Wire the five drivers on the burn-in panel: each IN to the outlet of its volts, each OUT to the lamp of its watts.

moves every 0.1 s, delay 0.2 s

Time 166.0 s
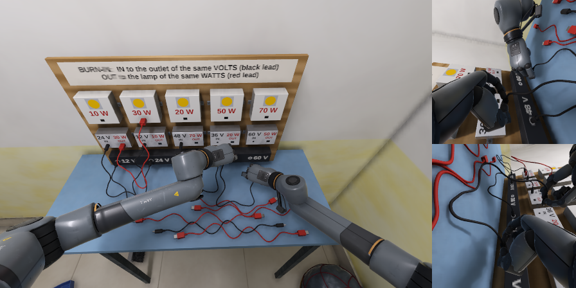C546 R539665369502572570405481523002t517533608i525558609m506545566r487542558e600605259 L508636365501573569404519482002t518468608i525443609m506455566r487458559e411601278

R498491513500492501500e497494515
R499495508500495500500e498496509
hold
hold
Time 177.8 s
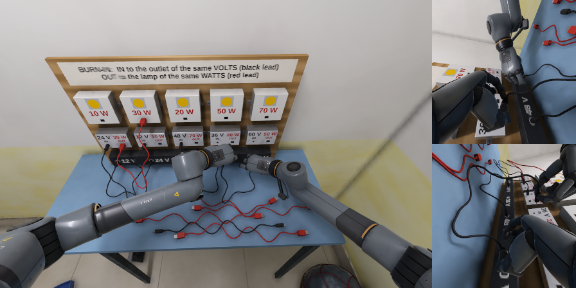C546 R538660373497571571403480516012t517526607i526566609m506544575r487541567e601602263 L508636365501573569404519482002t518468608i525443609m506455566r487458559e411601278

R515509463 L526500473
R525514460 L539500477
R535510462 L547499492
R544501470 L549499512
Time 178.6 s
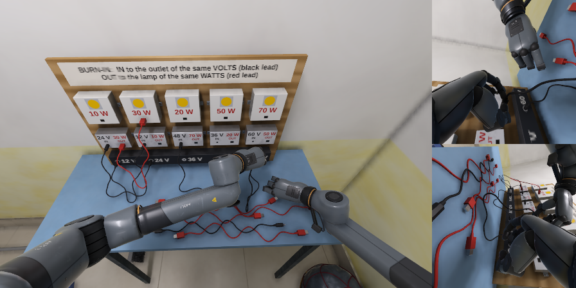C546 R562658348497571571403480516012t517526607i526566609m506544575r487541567e613598235 L536636365500573569403518481002t517468608i525443609m506455566r487458559e435607285

R512483505e505493500 L506499519500500499500t501493497i499508495
R505492502e503496501 L501499509t501492497
Lt501493498i499507496
Lt501496499i499505497
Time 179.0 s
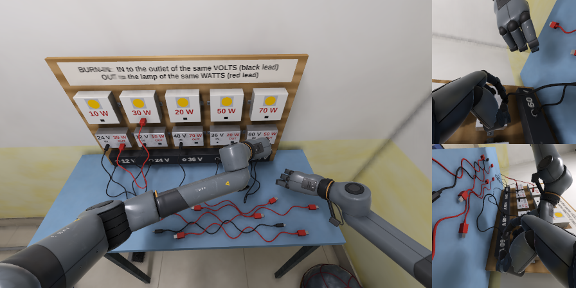C546 R568651350497571571403480516012t517526607i526566609m506544575r487541567e617594234 L540636373501573568404519481002t517467608i525443609m506455564r486457557e442603289

Lt502497499i500504497m500500501
Lr500501501
L500500506t501494498i499507496m500500502
L499500516500501500500t501491497i499509495m500500501
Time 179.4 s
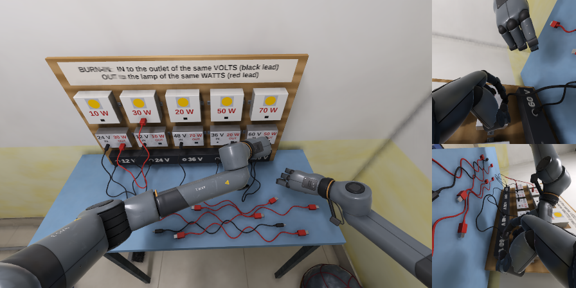C546 R568651350497571571403480516012t517526607i526566609m506544575r487541567e617594234 L540636373501573569404519481002t517468608i525443609m506455564r486457557e442603289

L498500518t501491496m500500499
L498500510t502491496i499509494r500499499
R500500500
Li499510494
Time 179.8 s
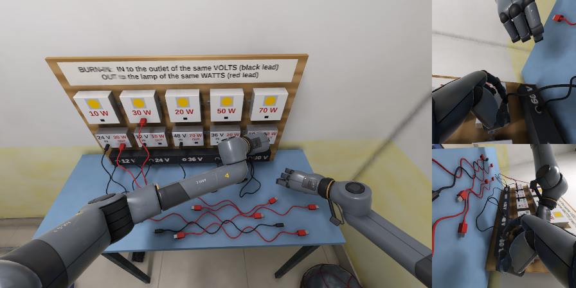C546 R568651350497571571403480516012t517526607i526566609m506544575r487541567e617594234 L540636379502573568403519482001t516467608i525443609m506455564r487458557e443601292

hold
hold
hold
hold
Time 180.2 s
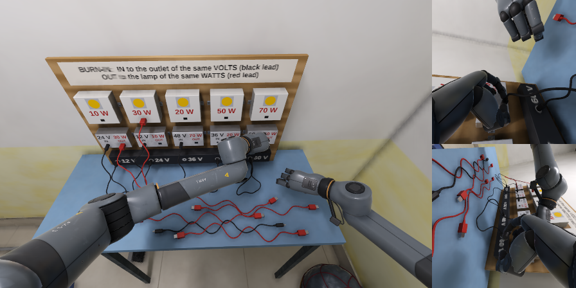C546 R568651350497571571403480516012t517526607i526566609m506544575r487541567e617594235 L540636379502573569403519482001t516467608i525443609m506455564r486457557e443601292

hold
hold
hold
hold
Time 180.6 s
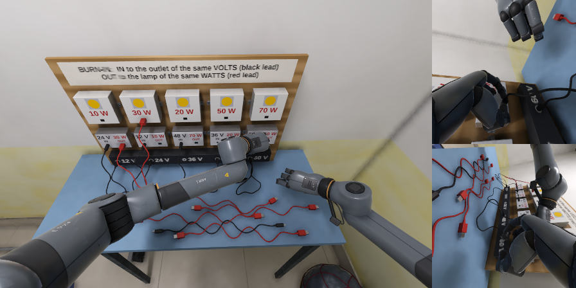C546 R568651350497571571403480516012t517526607i526566609m506544575r487541567e617594234 L540636379502573569403519482001t516467608i525443609m506455564r486457557e443601292

L500500502500499501500
L500500504
L500500504502500501500
L500501504503500501500
L500501504504500500500
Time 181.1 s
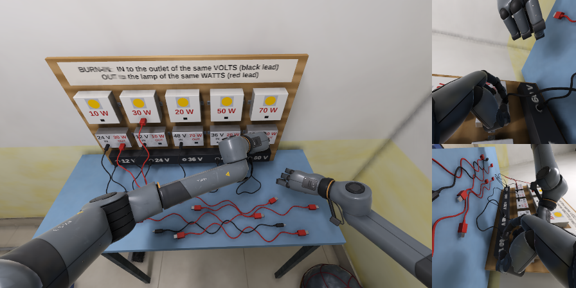C546 R568651350497571571403480516012t517526607i526566609m506544575r487541567e617594234 L540636380500572569403518482002t517467608i525444609m506455564r486457557e444601292

L499500505504500500500t502490496
Lt502488495i499512493
Lt503486494i499514491
Lt503484493i499515490
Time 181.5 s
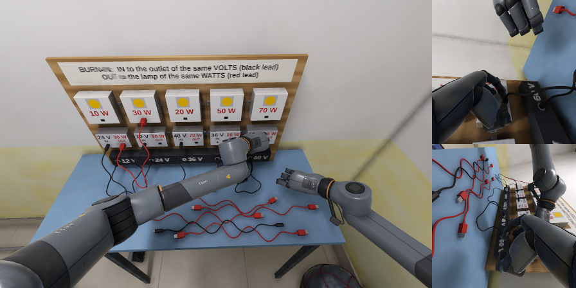C546 R568651350497571571403480516012t517526607i526566609m506544575r487541567e617594235 L540636381500569573403518483002t517468608i525444609m506455564r486457557e445602292

Lt503482492i499517489
L500501503501500500500t504480490i499518487
L500501504
L499501506502500500500
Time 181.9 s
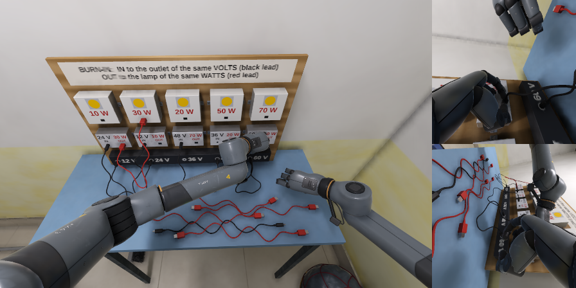C546 R568651350497571571403480516012t517526607i526566609m506544575r487541567e617594235 L540636381500568573403519483002t517468608i525444609m506455564r486457557e445602291

L499501507
L499501507501500500500
L499500508
L499501509
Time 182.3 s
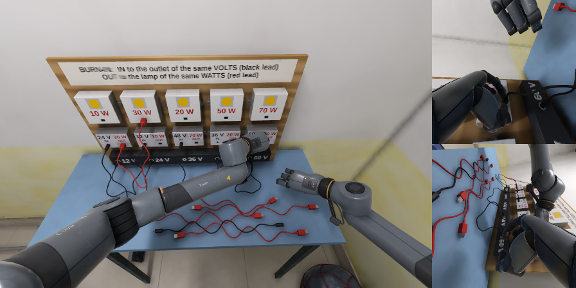C546 R568650350497570571403480516012t517526607i526566609m506544575r487541567e617594235 L540636382500567574403519483002t518468608i525444609m506455564r486457557e446603291

L499501510
L498501510
L498501511
L498502512
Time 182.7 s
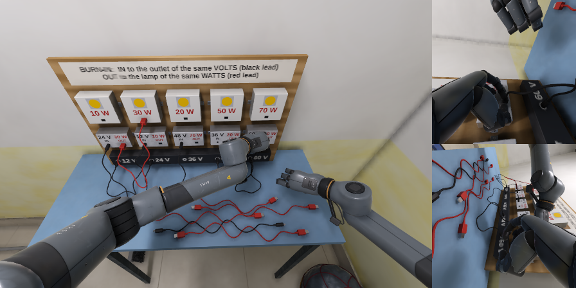C546 R569650350497570571403480516012t517526607i526566609m506544575r487541567e617594236 L540636383501567574403519483002t518468608i525444609m506455564r486457557e446602292

L499502510
hold
L499502509
L499502510
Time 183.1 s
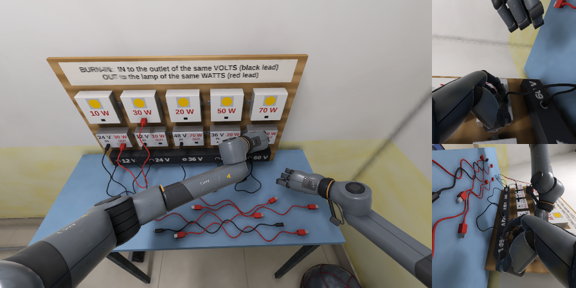C546 R569650350497570571403480516012t517526607i526566609m506544575r487541567e617594236 L540636384500567575403519484002t518468607i525444609m506455564r486457557e446602292

hold
Lt503480490i499517489
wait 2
Rt500497500i500503500 L499501506t501489496i499509495
L499501502500501500500t500499500i500501500
L500501501t500501500i500499500
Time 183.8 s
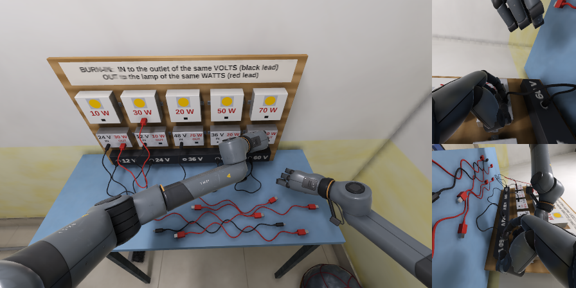C546 R569650350497570571403480516013t517526607i526567609m506544575r487541567e617594235 L540636384500567575403519484002t518468607i525444609m506455564r486457557e446602292

L500501500t500502500i500498500
L500500497t500503500i500497500
L500499493t500503501i500497500e496500500
L501497489t500508500i501490500m500501504r500501504
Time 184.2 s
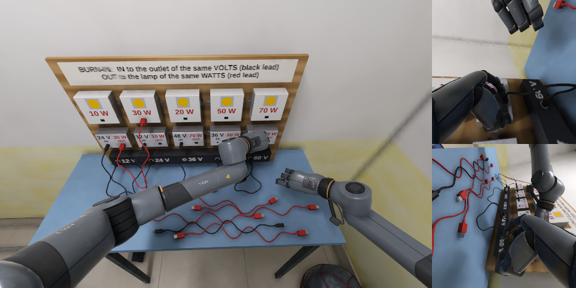C546 R568651350497571571403480516016t517524607i526569609m506544575r487541567e617594234 L540636382501567575403519484005t518470607i525442609m506455564r486457557e445602291

L501494485t500506500i501490500m500500506r500501505
L500489478t500503500m500500506r500501505
R501499497 L499486472m500500506r500501505
R506496483 L495487466m500500505r500501505
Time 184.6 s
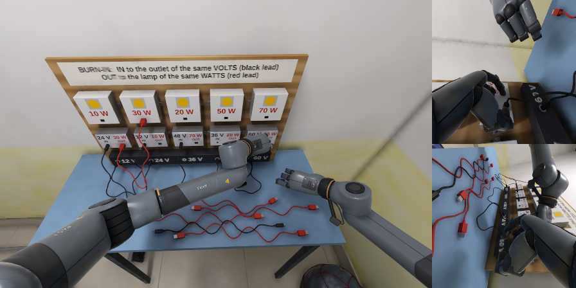C546 R568651350497571571403480516016t517524607i526569609m506544575r487541567e617594234 L540633376501567575403519485017t517477608i526432609m506456569r487458561e441604289

R511492468 L490489462r500501504
R513490460 L488490459m500500502
R513490461 L489490460
R508494476 L493494476
